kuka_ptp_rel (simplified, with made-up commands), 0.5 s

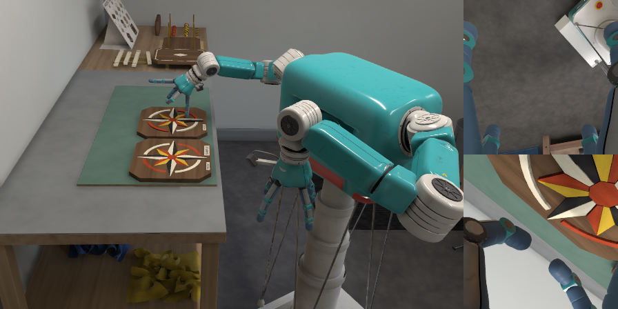R joints -39 55 44 126 46 -67 -54, 287 -648 101, 59 -40 -70, 55 83 0, 26, tips 0 -20 111, 96 0 109, 0 20 111, -95 0 110. L joints 77 56 -50 113 -82 106 -16, 404 206 199, 0 0 -100, 0 -100 0, 126, tips 0 73 123, 73 0 123, 0 -73 123, -73 0 123. Torso joints 446. Base. Camera 972 802 793, -49 -71 -50, -84 54 5

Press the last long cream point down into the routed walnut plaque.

R: PTP_REL {A1 0.72, A2 -2.22, A3 -2.88, A4 -1.06, A5 -3.57, A6 3.52, A7 -0.51}
R: GRIP(26.2)
L: PTP_REL {A1 0.25, A2 -0.39, A3 -0.17, A4 -0.30, A5 -0.06, A6 0.12, A7 0.13}
